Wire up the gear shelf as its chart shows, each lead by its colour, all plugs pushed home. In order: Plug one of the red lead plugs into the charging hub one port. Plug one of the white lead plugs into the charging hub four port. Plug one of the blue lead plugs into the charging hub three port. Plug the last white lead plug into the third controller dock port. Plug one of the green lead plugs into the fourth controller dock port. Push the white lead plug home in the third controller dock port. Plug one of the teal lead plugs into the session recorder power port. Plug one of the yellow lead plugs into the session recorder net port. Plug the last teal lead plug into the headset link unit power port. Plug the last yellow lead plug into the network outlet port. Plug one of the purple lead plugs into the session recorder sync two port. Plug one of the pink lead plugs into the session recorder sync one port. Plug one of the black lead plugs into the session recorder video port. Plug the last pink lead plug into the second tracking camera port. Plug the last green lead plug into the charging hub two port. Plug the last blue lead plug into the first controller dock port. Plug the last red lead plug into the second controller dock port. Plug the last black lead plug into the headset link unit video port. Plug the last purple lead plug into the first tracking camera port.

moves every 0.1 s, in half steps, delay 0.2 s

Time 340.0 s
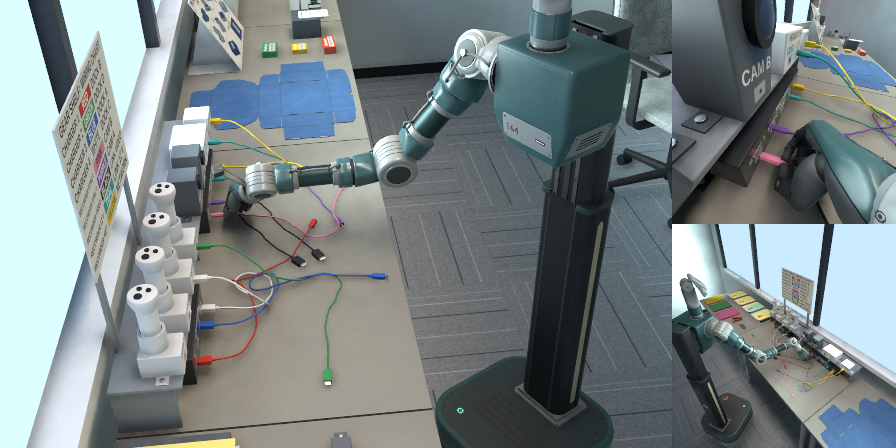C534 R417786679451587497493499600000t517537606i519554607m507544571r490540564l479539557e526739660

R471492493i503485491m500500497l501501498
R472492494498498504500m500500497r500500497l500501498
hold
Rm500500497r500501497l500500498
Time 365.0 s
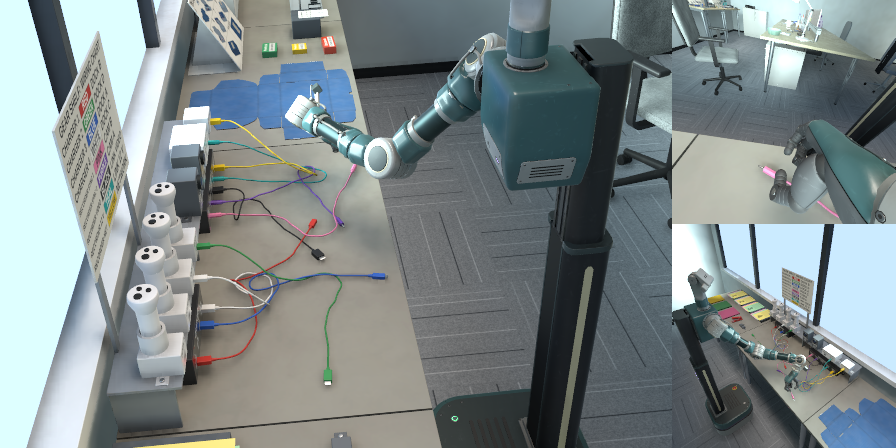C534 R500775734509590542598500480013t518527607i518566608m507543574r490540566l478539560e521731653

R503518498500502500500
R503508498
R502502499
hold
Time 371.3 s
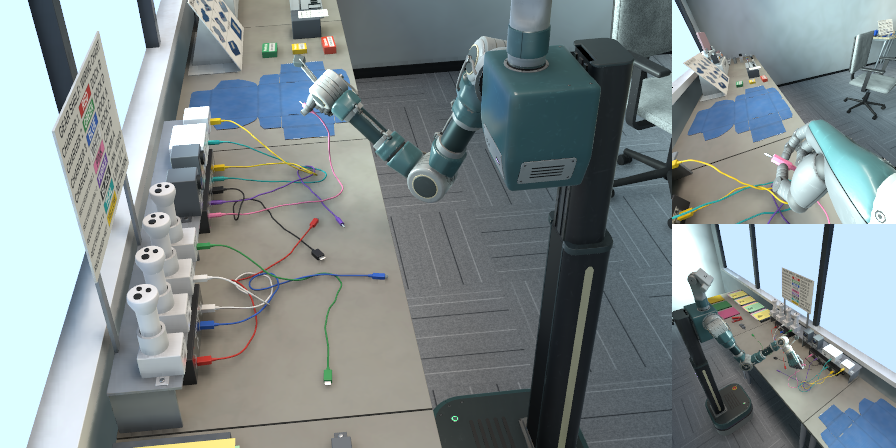C534 R471738724445576533551500586000t518535606i519555608m507545562r490543556l478541551e547747653

R436534425493464486500t501509495i502491494m500500499r500501499l500501499
R434530424496466486500t501509496i502491495l500501500e483494497
R432530423497468485500t501508496i502492495e482490512
R429532422497468485500t501509496i502491495m500500501e474486515
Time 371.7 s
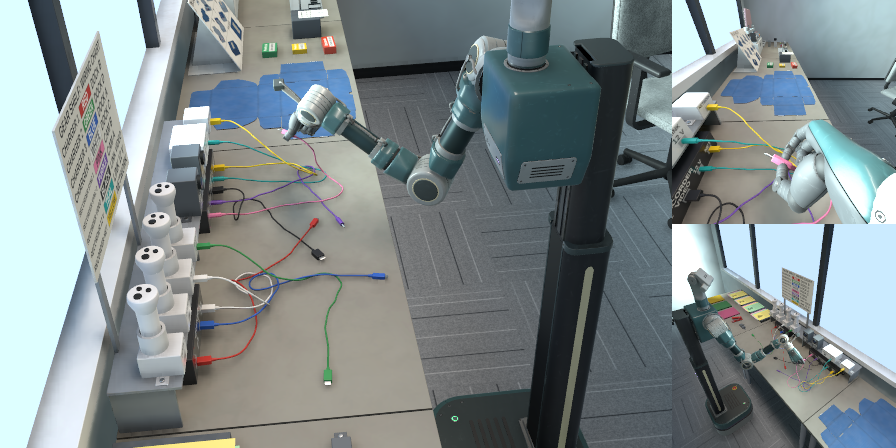C534 R458747708448584514526500596000t518535606i519555608m507545562r490543555l478542550e546747650

R424536423497472485500t501511494i501489493e462484501
R420534424498476487500t501513493i501487492
R418530435498480489500t502515491i500486490
R423524450500486493500t504517490i498485489
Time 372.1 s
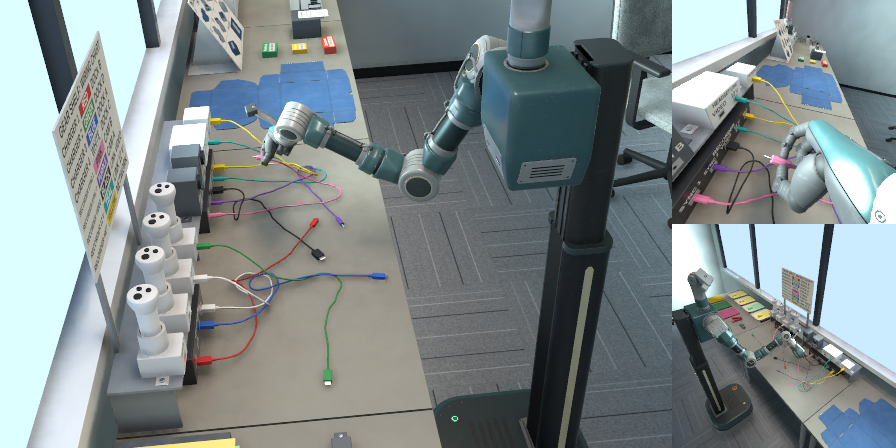C534 R442755691456590503505499600000t518535606i524555608m507545563r490543555l478542551e540744651

R438514472501492497500t504518489i501483488
R455506490
R473500499i504484489
R487498499t502516491i503485490
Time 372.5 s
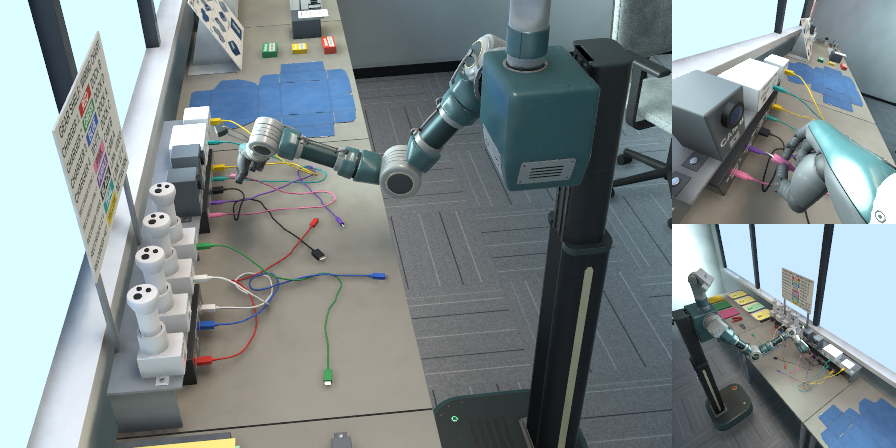C534 R427760682461592499496500600000t519535606i519555608m507545563r490543555l478542551e529738647

Rt501512494i502489493m500500499
R502498499t501508496i502492495
R502498499
hold
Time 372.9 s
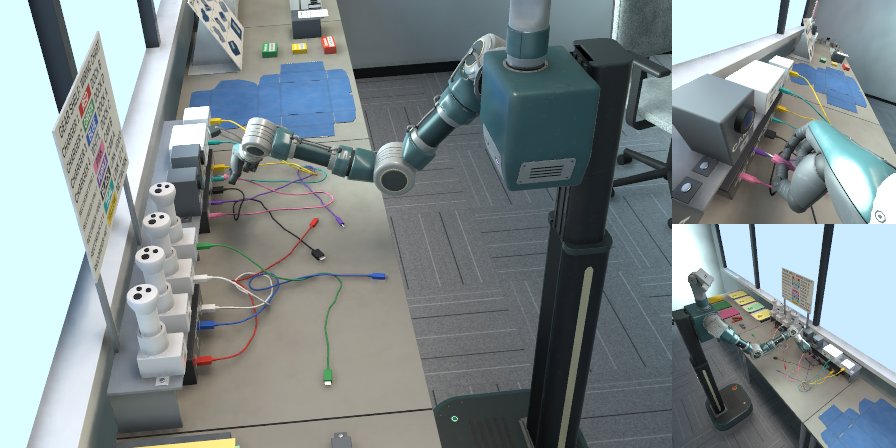C534 R424760682460592499496500600000t519535606i520555608m507545562r490543555l478542551e525736647

R500498500t501508496m500500501
R482500502500494500500
R462504504500488500500
R461502502500488500500
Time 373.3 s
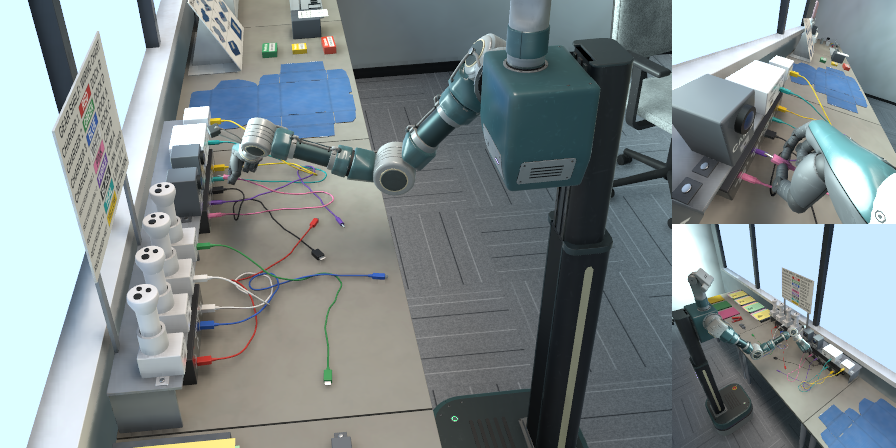C534 R423760682460592498495500600000t519535606i520555608m507545562r490543555l478542551e525736647

R476500499500492500500t501510495i501490494
R489498498
Rt501508496i500492494
Ri498491494
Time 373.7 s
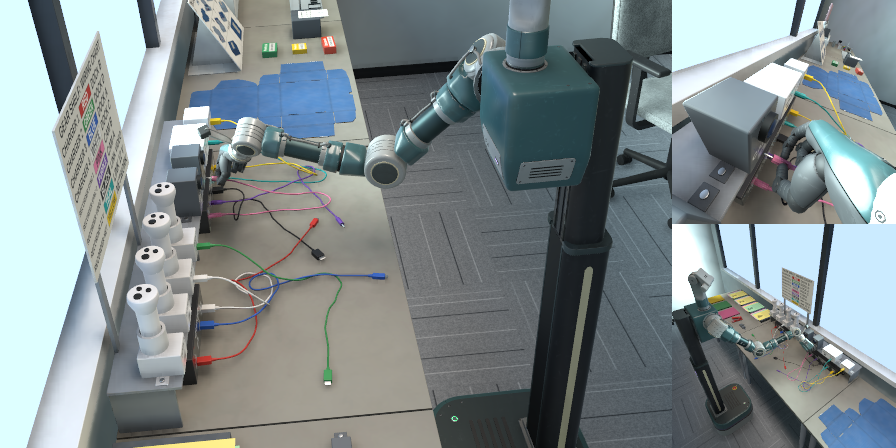C534 R416761682461592495488500599000t519535606i522555608m507545563r490543555l478542551e520732648

hold
hold
R501498494501516502500i501492495
R500496493501530502500e477478494
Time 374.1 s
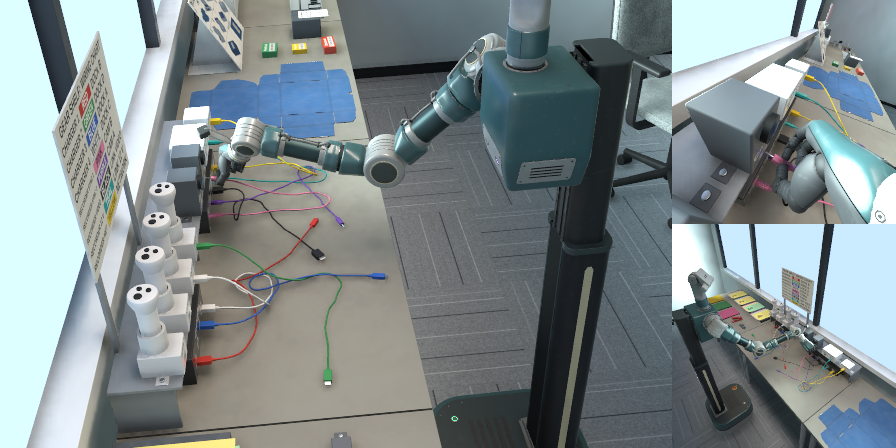C534 R416761682461592495488500599001t519535606i519555608m507545563r490543555l478542551e520731648

R497496492500522500500t501509496i502491495
R497496499t501508496i502492495e486484512
R496498498e491488511
R494496499
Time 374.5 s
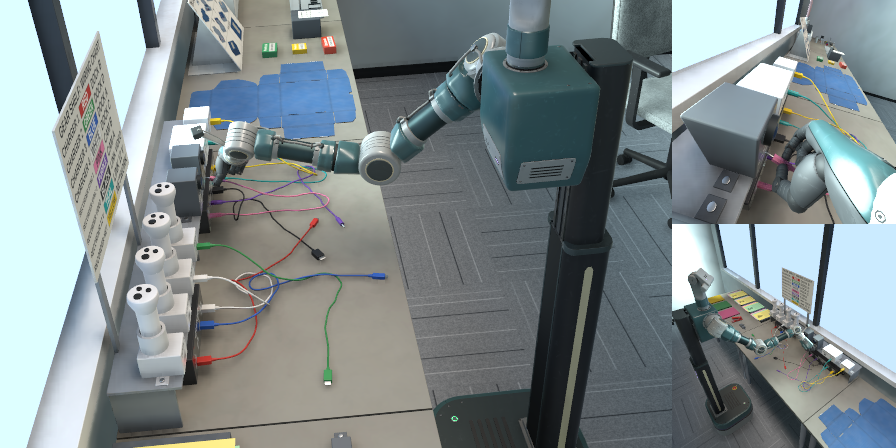C534 R415761682460592501502500600001t519535606i519555608m507545563r490543555l478542551e517729647

R495494496500506500500
R498492497501510502500t501510495i501490494
R498492497501512502500t502512494i501489493
R499492498500512500500t503514493i503487492
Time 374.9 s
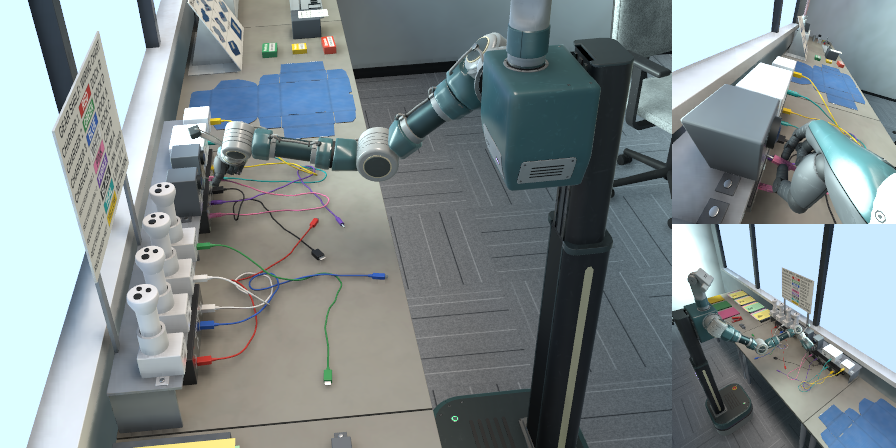C534 R414761682460592502505500600001t518535606i519555608m507545563r490543555l478542551e515727648

R501490497500512500500t503516492i502485490
R499490496500512500500t504517490i501483487
R502492499t505519489
hold
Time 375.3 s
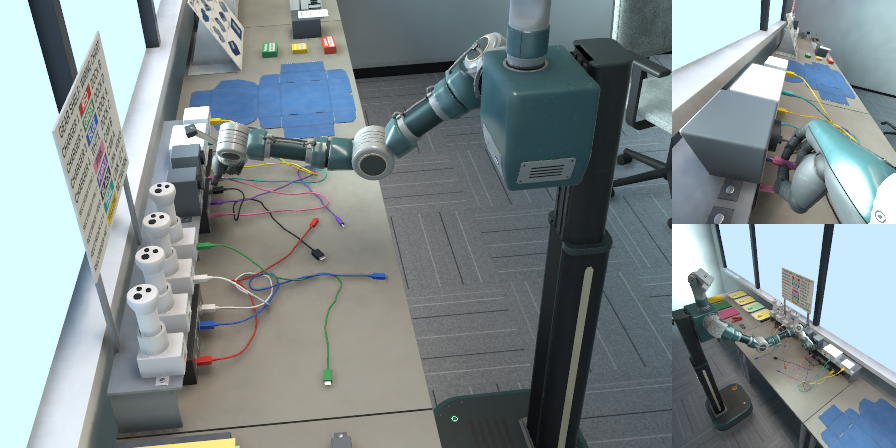C534 R414760682461592506514499599000t517535606i519555608m507545563r490543555l478542551e513725646

Ri504484488
hold
hold
R497496499
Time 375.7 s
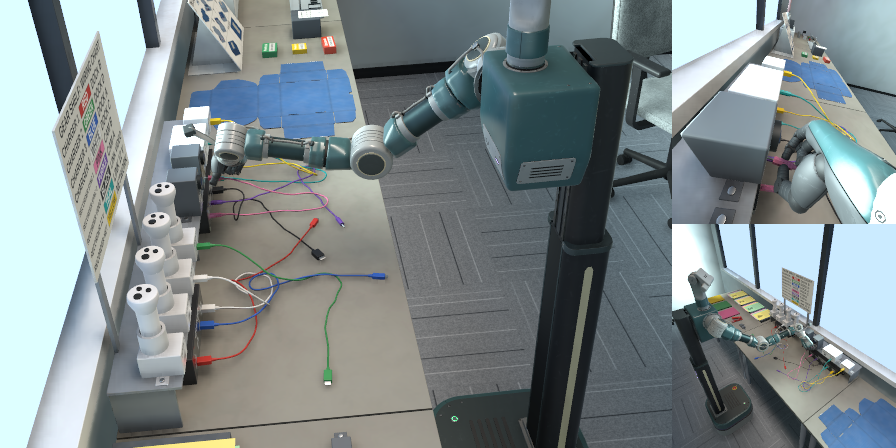C534 R414760682461592507516500599000t517535606i519555608m507545563r490543555l478542551e512724646

R492496498499500503500
R487494499
R484494498
R484494498
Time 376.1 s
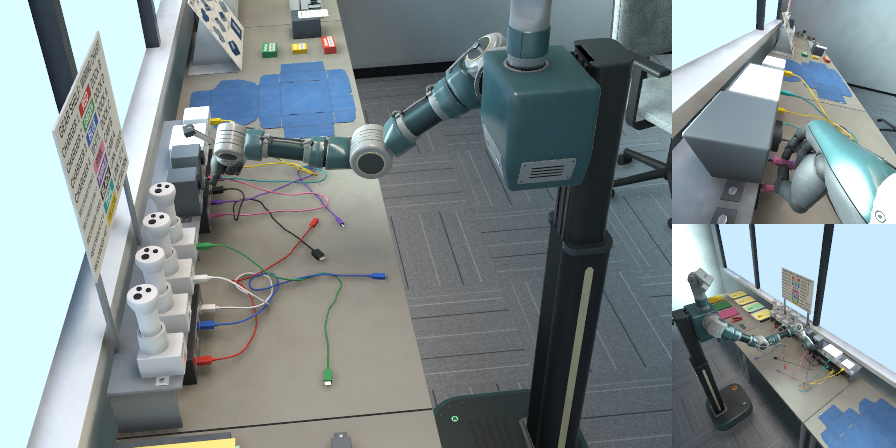C534 R413760682461592506516500599000t517535606i519555608m507545563r490543555l478542551e512723646

hold
hold
R501496497t505516491i503485490
R503498498t502507497i501493497
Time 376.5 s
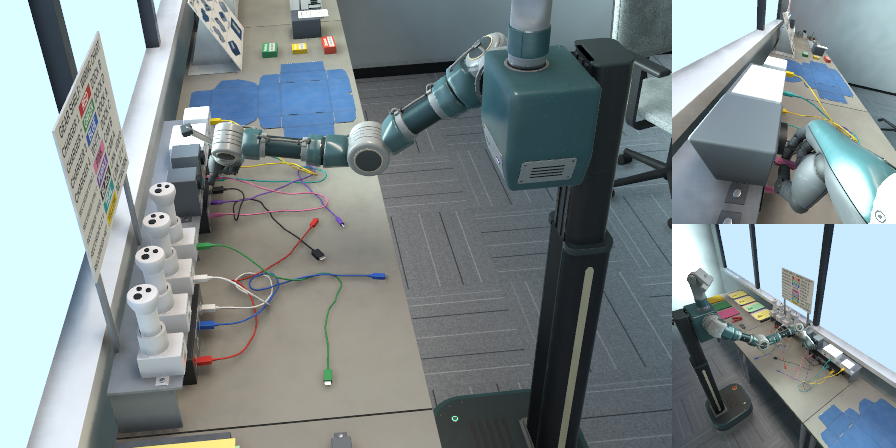C534 R412760682460592507516500599000t516535606i519556608m507545563r490543555l478542551e510721646

R503498498t500499500i499500500
R506498498500498500500i500501500
R517500501502486506500t500498500i500502500
R530502502502474513500t500497500i500502499
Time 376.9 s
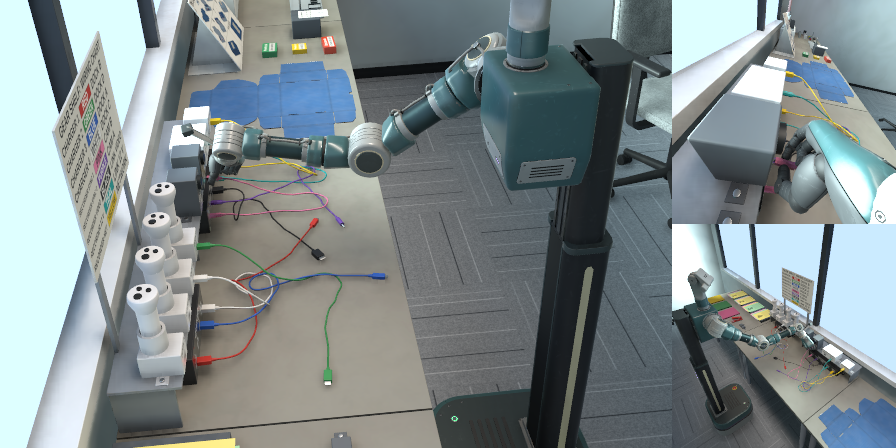C534 R412760682460591506516500599002t516535606i518557609m507545563r490543555l478542551e511722646

R534502504502470513500t500496500i500502499
R528500503501474512500i500502500
R516498502501484509500t501500500i499503500m500499503r500498502l500499501
Rt501502500m500498507r500499503l501498505
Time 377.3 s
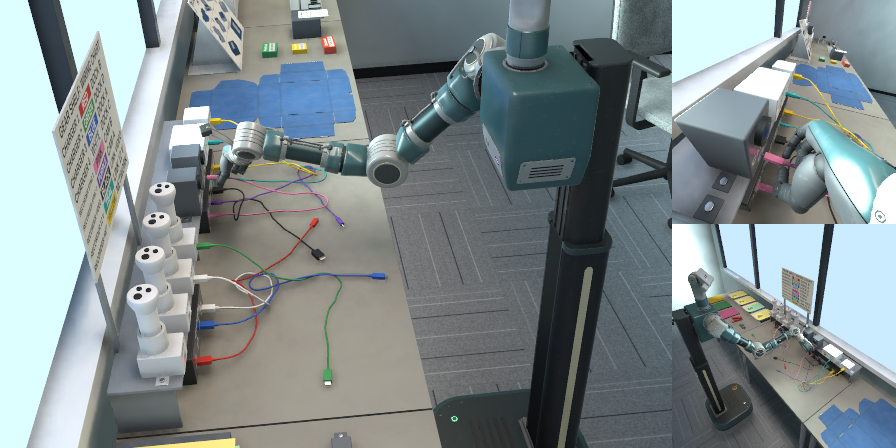C534 R417760682453588499498500600007t516531606i518559608m507545563r490543555l478542551e521732649

Rm500498507r500498507l501497505
Rm500499507r500499504l500499504
Rt500502500i500497500m500500506r500498507l501499505
Rt501505500i501495500r500499505
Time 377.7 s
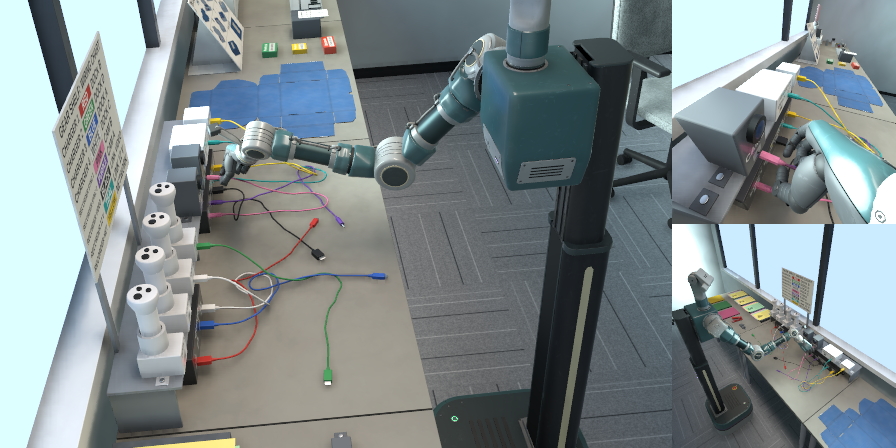C534 R418760682450587497493499600006t517532606i518562608m507543569r490541560l478540555e526735651

Ri501495500
R501498497t500503500i501495500l500500501
Ri501495500
Rt500501500i501495499
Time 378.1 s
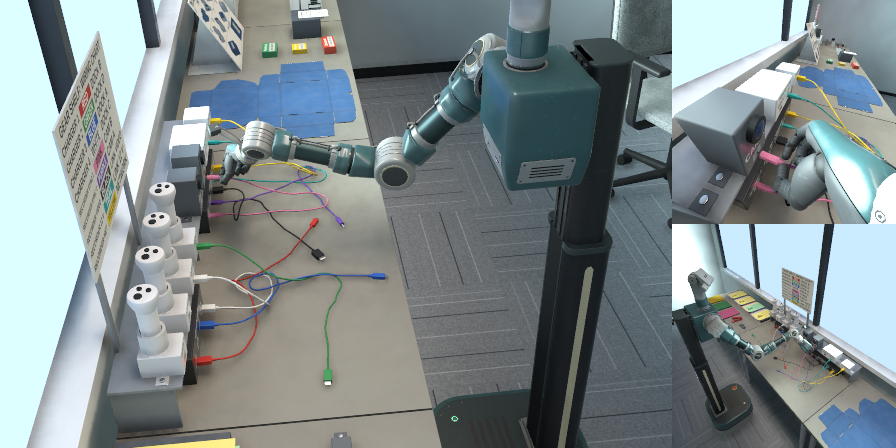C534 R418760682450587497494499600000t518536606i519557608m507543574r490540566l479539559e526735651

R499496498t500502500i500496499
R492494496t500501499i500497498m500500499
R483494492498498501500t501508495i502490494m500500497r500500498l501500498
R474494491t501510494i502489493r500500497
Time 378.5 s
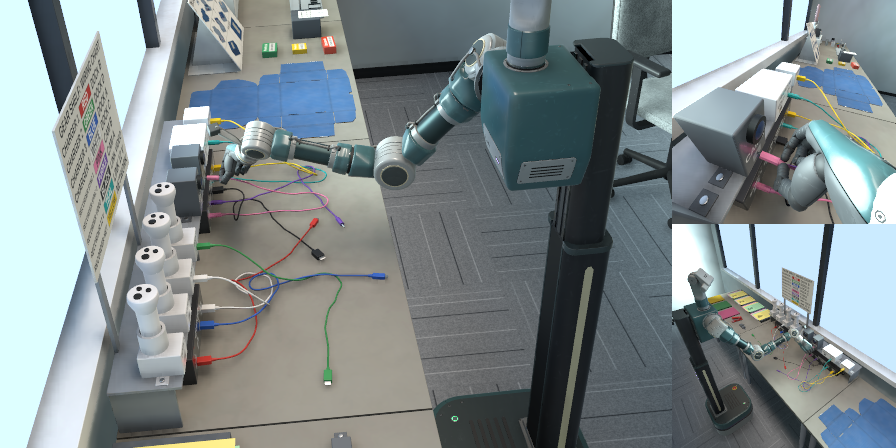C534 R418760683450587497494499600000t517537607i519554608m507543575r490540566l478539559e525735651

R469496489499498503500m500500497l501500497
R464496486t502511494m500500497r500500497
R461496485501496504500i502488494m500500497r500500497l500500498
R466496484t502513494i501487494m500500497l500500498
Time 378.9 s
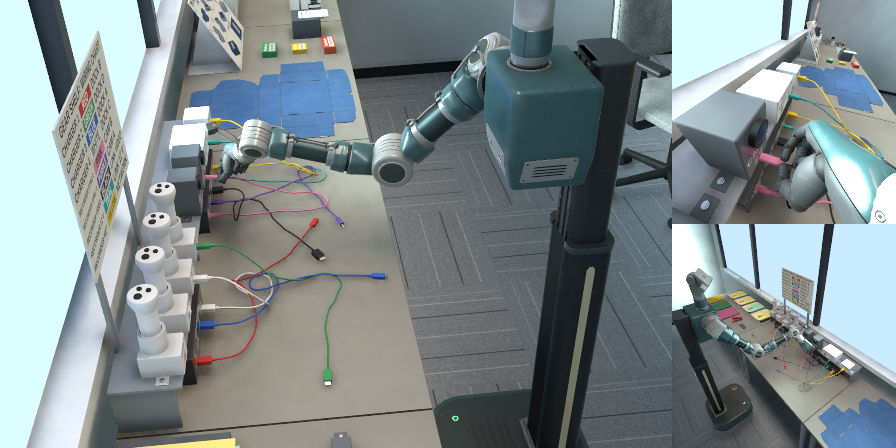C534 R416760683450587497494500600000t517536606i520554607m507543571r490540563l479539557e523733651

R467498486t502513493i502487493m500500497r500500497l500500498
hold
Rt503514493i503486493m500500497r500501498l501501498
R469498487t503514493l500500498
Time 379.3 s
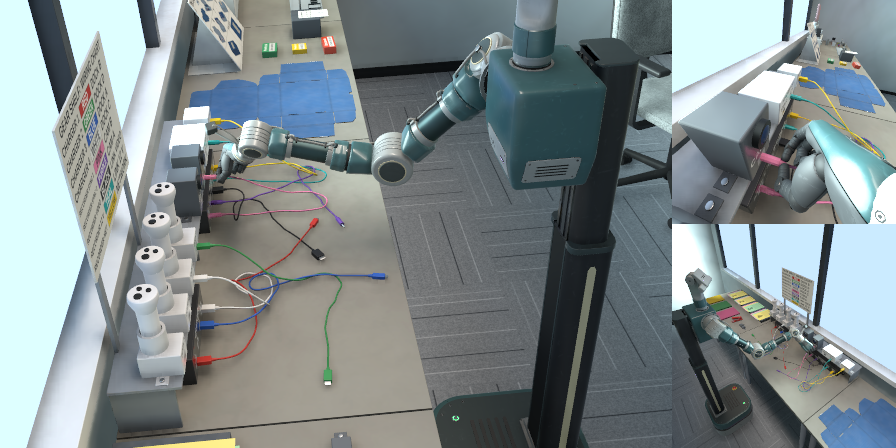C534 R416760683449586497494500600000t516536606i519554607m507544567r490540560l479539554e522732651

R487498494500498500500t502509495i501492496m500500501r500500501l501500500
R503498501500500500500t501499500i499504500m499501504r500499503l500499504
R507498500t501491501i499513501m499500505r500500506
R506496498t500488501i498514501m500500503r500500505
R516480499i498514502m500500502l500500502
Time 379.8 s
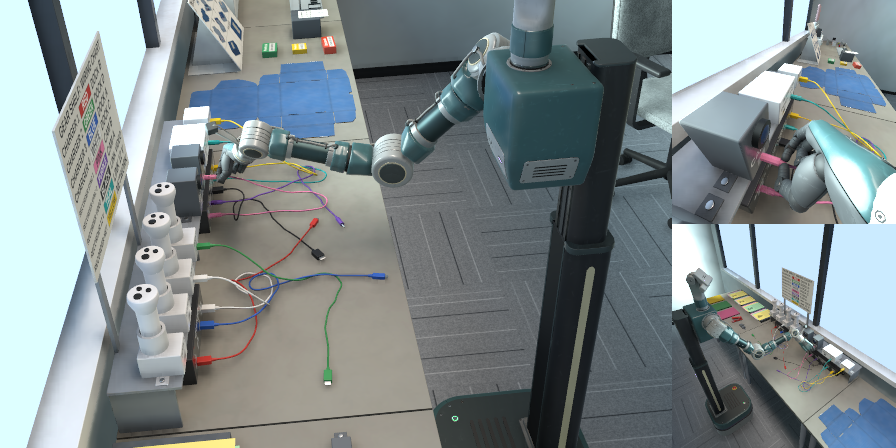C534 R415760683449586497494500600000t517537605i519554606m507544567r490540560l479539554e523734651

R534466501t500496500i499506501m500500505r500500502l500500502
R560464503i500501500
R577472504i500498500m500500503l500500502e553532518
R579486503e558532519
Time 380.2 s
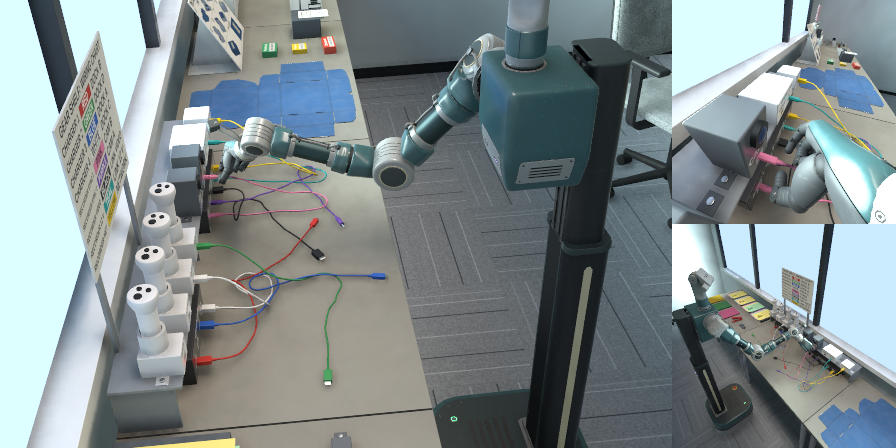C534 R418756682449586497493500600016t517526606i517569608m506544571r490540565l478539558e526736651

R572498503e555528514
R557504503e547520509
R544502502
R524498501
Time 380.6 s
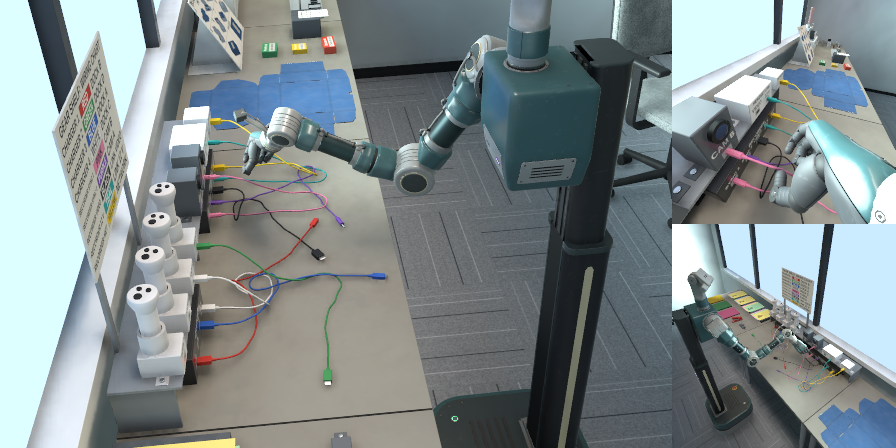C534 R434753684449586497493500600015t517526606i517568608m506544574r490540566l478539560e539743654

R509498499
hold
hold
hold
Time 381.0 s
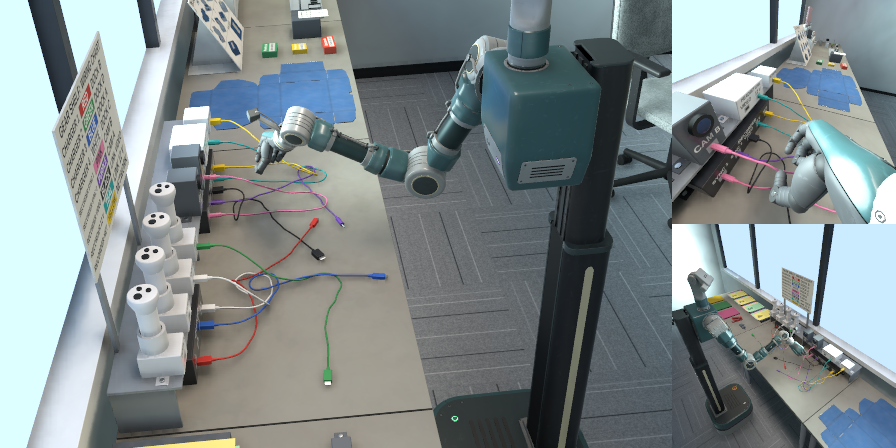C534 R440753684449586497493500600015t517526606i517568608m506544574r490540566l478539560e544745655

hold
Rt500500501i500501502
Rt500494509i498508511
Rt500481517i497523517
Rt499469516i498530514
Rt500469507i500525505
Rt498480500i501515498
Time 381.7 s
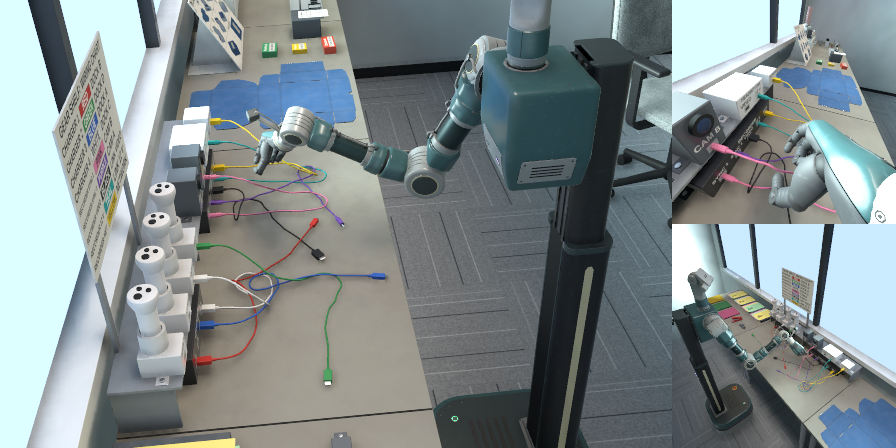C534 R440753684449586497493500600026t517519616i515578620m506544574r490540566l478539560e543745655

Ri501506498
hold
hold
R530504494500490500500t500507501i500498500
R559510492502478499500t500513501i500492500
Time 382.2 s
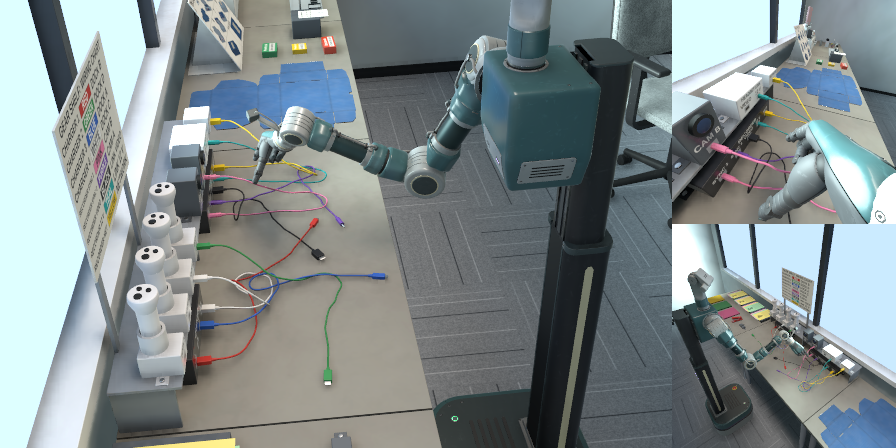C534 R440753684449586497493500600069t515488623i515602625m506544574r490540566l478539560e543745655

R578514491502470499500t500516501i500490500
R581514492501468497500t500513500e598512538
R583516490501468497500t500513500i500492499e602504540
R581516492501468497500t500514500i500488500e602498538
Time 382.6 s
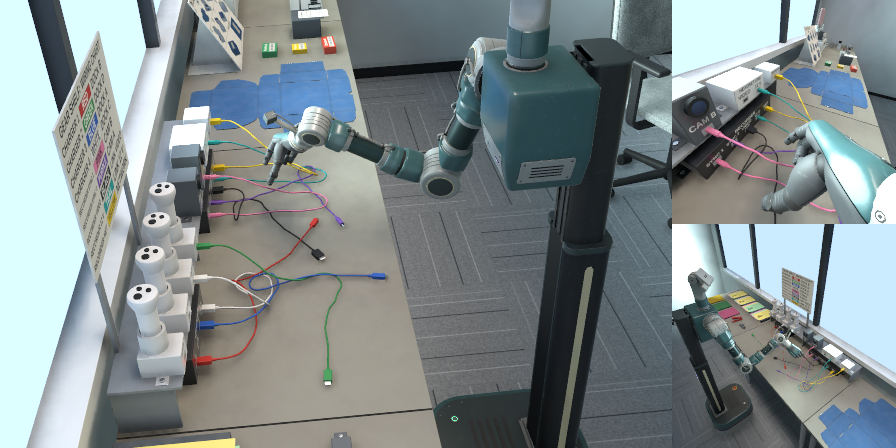C534 R450755683451587490480499598053t515500624i515593626m506544574r490540566l478539560e556748658

R574512492502470499500t500513500i500488500e594492533
R564510491500474500500t500511500i500488500e582486529
R554510491499480498500t500509500i500488500
R543508493501484497500t500503499i500494499m500500499l501500499
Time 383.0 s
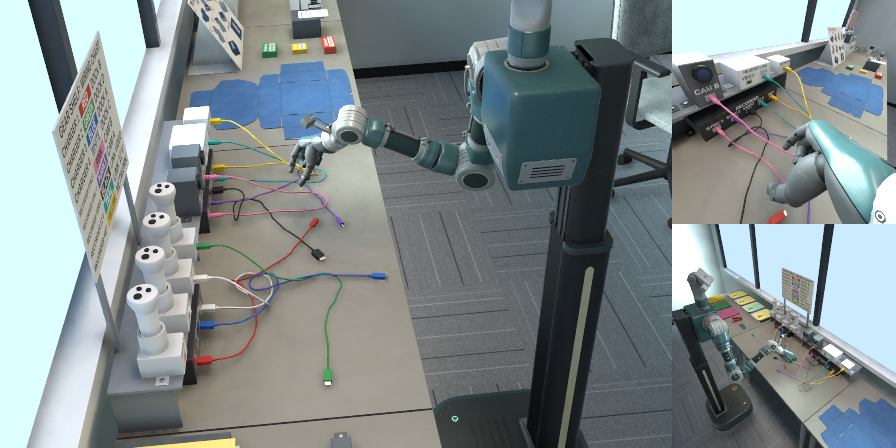C534 R467759681456587480458499591031t515516624i515581625m506544574r490540566l478539560e577748666

R525504498502490499500t500498500i500499500m499500500l501500500
R509500499500496500500t500501500i500498500m500500501
Rt501509499i501490499m500500499r500500499l500500499
Rt500501500i500499500m501500500r499500500l500501500
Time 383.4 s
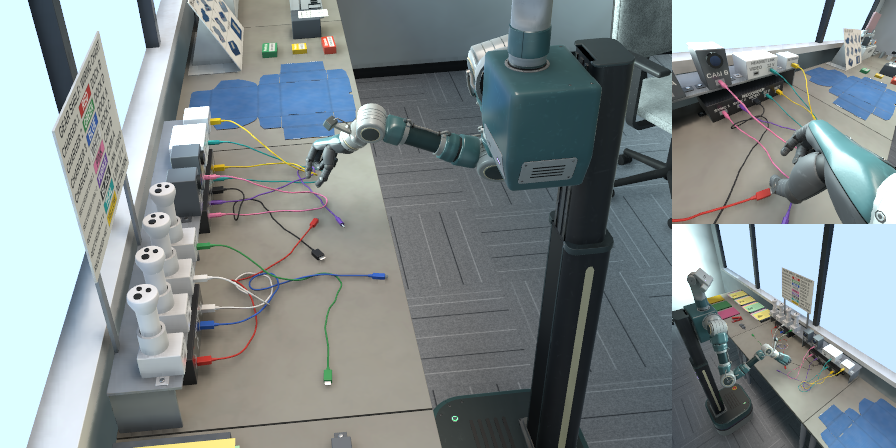C534 R477761680459588475447500585020t515523624i515571625m506544574r490540566l479539559e589745670

Rt500504499i500496499
Rt499497501i499503501m500500501r500500501l500500501
R501500497
R499502498
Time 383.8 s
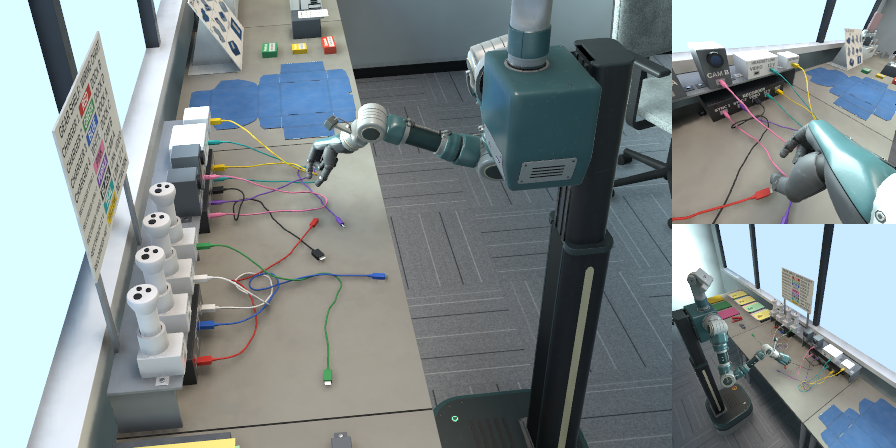C534 R477760680459588475447500585014t516526624i516567625m507543574r490540566l479540560e589745670

hold
hold
hold
B500504504
B498516516
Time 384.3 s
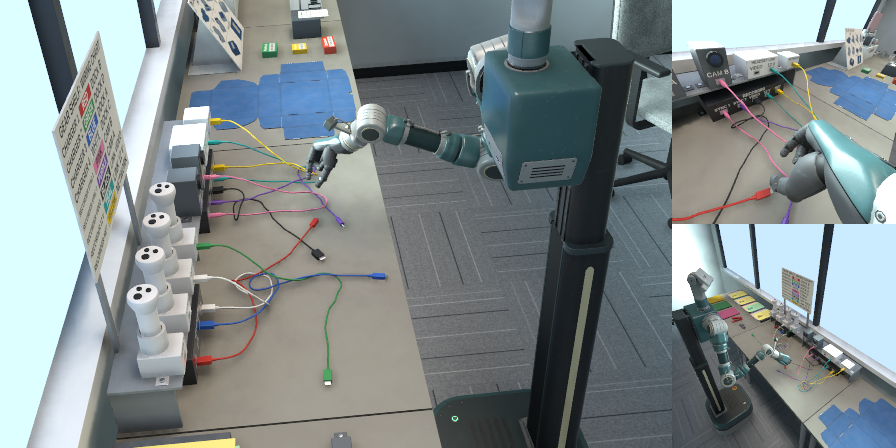C534 R476761680459588475447500585017t515524625i515569626m506543574r490540566l479539560e588745670

R502498496 B496532532
B495545545
B495549548
B495544543
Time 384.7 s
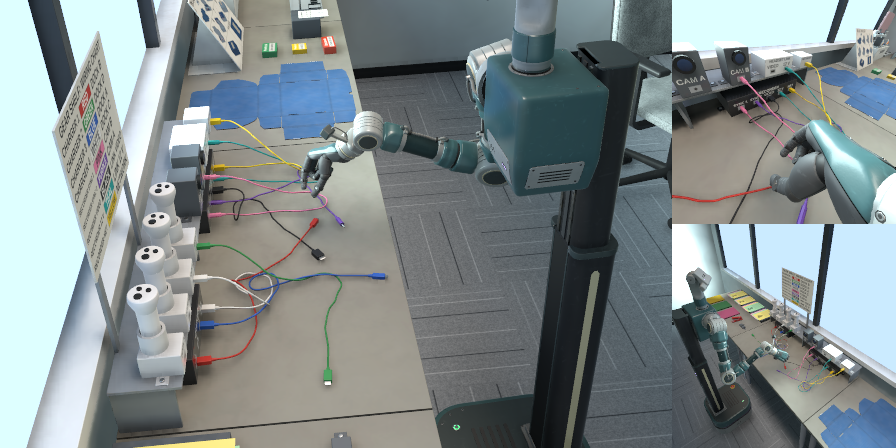C534 R473761665461588472442500581017t515524625i515569626m506543574r490540566l479539560e586745663

B497530530
B498513514
B500509511
B502521523
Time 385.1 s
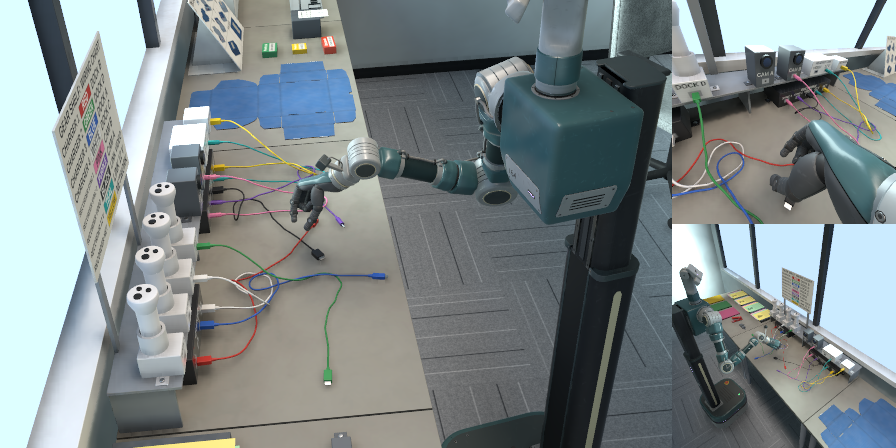C534 R469760632464588469433499574017t515524625i515569626m506543574r490540566l479539560e582745644

B503538540
B503548549
B502548548
B502538537
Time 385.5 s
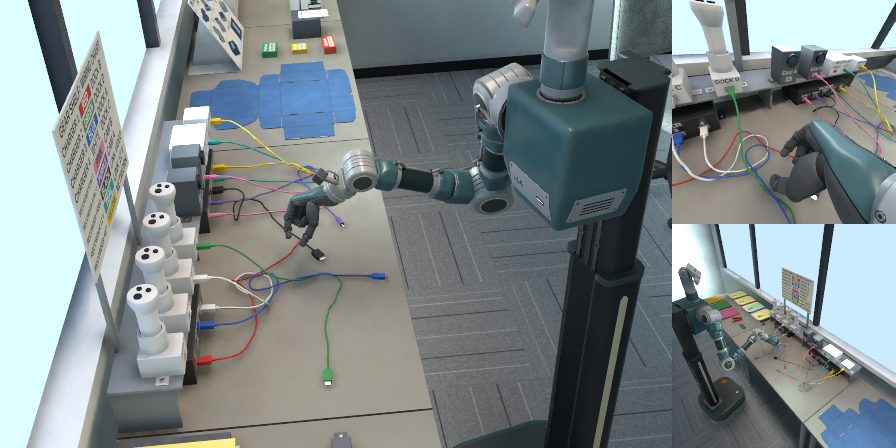C534 R466761613467588465427500569017t515524625i515569626m506543574r490540566l479539560e578745634

B501520520
B501509510
B504514516
B508530531
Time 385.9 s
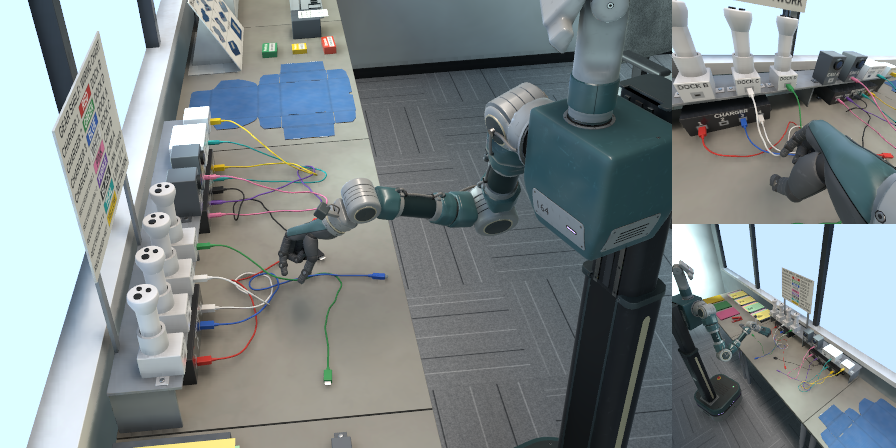C534 R466761584470588463421500562017t515524625i515569626m506543574r490540566l479539560e575745615

B510544544
B511549548
B510544542
B507530529
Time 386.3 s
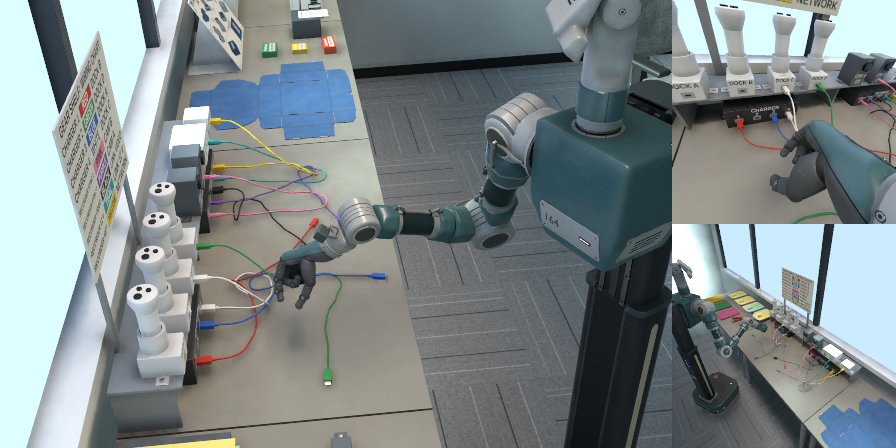C534 R466761558474588459415500553017t515524625i515569626m506543574r490540566l479539560e572745601

B503512512
hold
hold
hold
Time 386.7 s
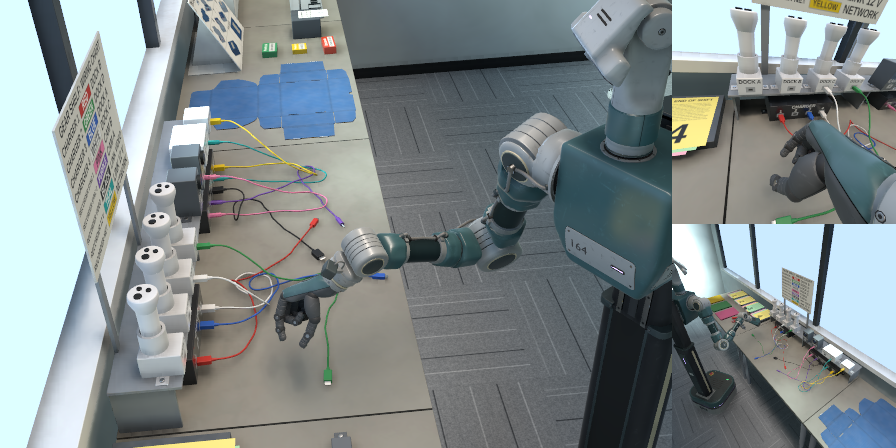C534 R468761536477588458412500547017t515524625i515569626m506543574r490540566l479539560e570745584

hold
hold
hold
hold
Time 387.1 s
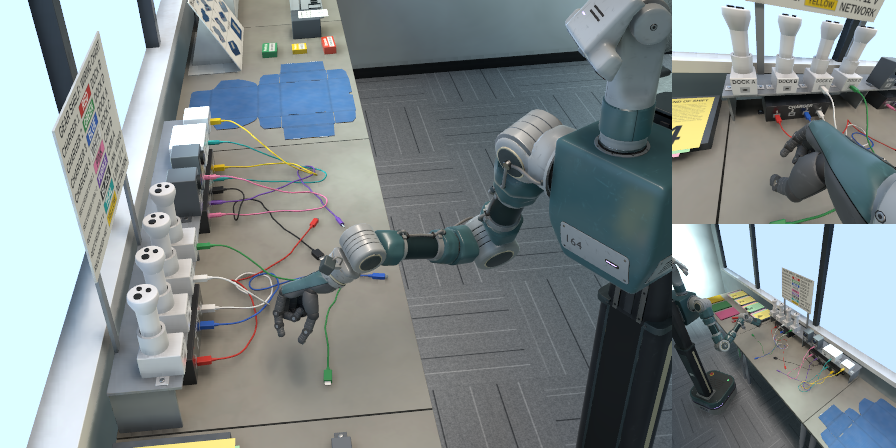C534 R467761538477588458412500547017t515524625i515569626m506543574r490540566l479539560e570745585

hold
R518512502502486499500
R535526506502472499500
R543530510502464499500
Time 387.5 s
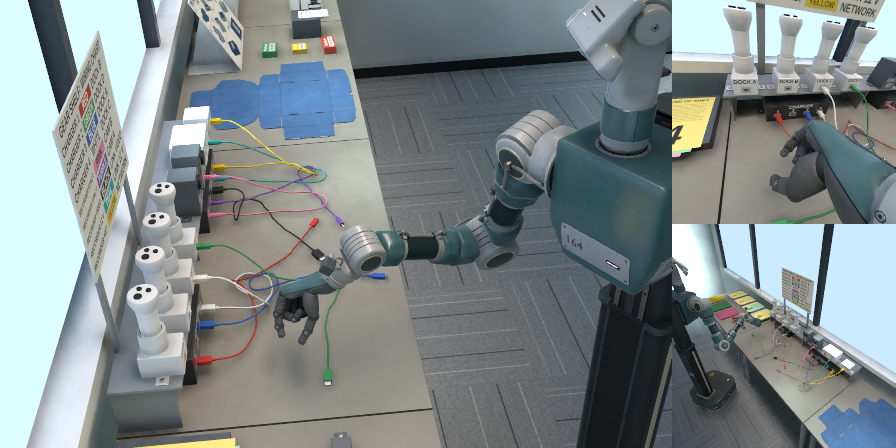C534 R467761538478588458411500546017t515524625i515569626m506543574r490540566l479539560e570745585

R544528512502464499500
R543526510503462501500
R540526509503464501500
R533534507502470499500
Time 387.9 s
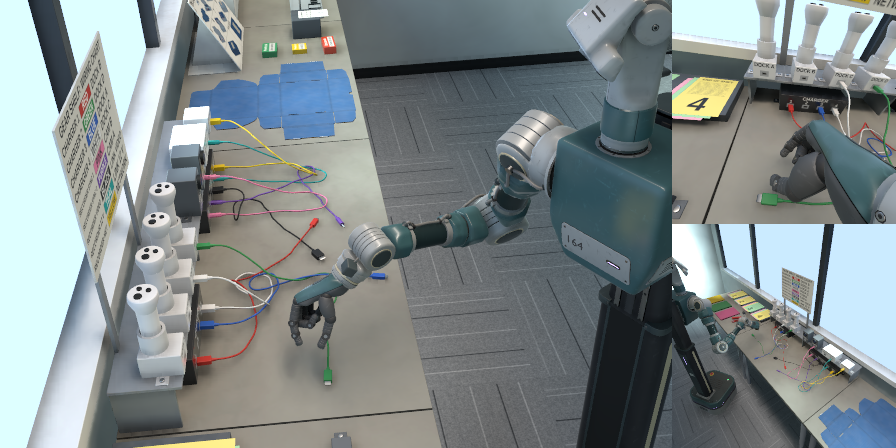C534 R477768540490589455403501522017t515524625i515569626m506543574r490540566l479539560e576739596

R524544503500480500500
R513542501500488500500
R507534500
R502522499
